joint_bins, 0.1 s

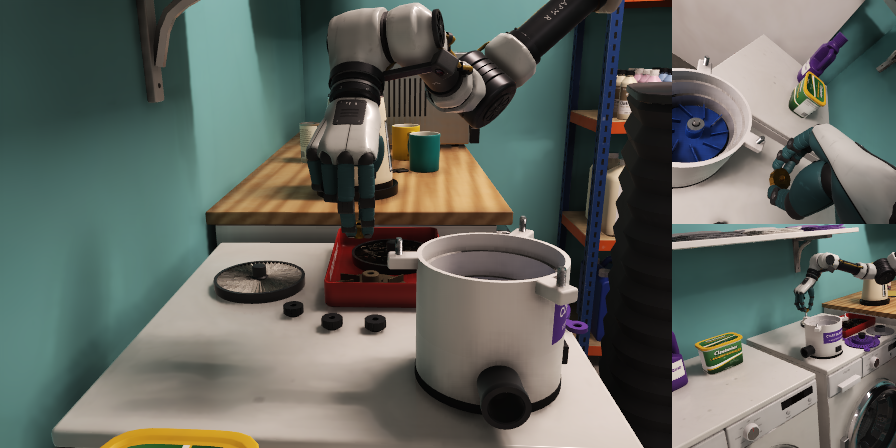R joints 24 42 85 48 -74 -13, 530 -474 168, 0 0 -100, 99 16 0, 20, tips 16 27 124, 24 59 126, 6 64 125, -10 42 56, -22 42 51. Torso joints 460. Base. Camera 1133 -267 354, -89 -35 -28, -36 93 -3

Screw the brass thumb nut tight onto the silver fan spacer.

131 128 133 135 120 120 13 128 128 128 128 129 128 128 128 128 128 129 127 128 128 128 128 128 128 128
